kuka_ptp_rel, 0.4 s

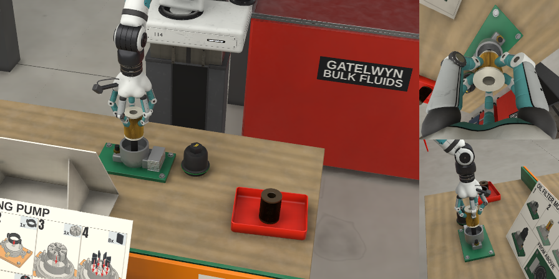R joints 6 22 119 0 40 -168, 513 -48 171, 0 0 -100, -95 31 0, 48, tips 0 -31 146, 29 -10 145, 19 26 146, -20 27 147, -31 -10 146. Torso joints 809. Base. Camera 2081 373 1304, -80 -10 -60, -16 99 4

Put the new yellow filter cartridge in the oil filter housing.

PTP_REL {A1 0.04, A2 1.07, A3 -0.17, A4 -0.26, A5 -0.77, A6 0.17}
GRIP(33.6)
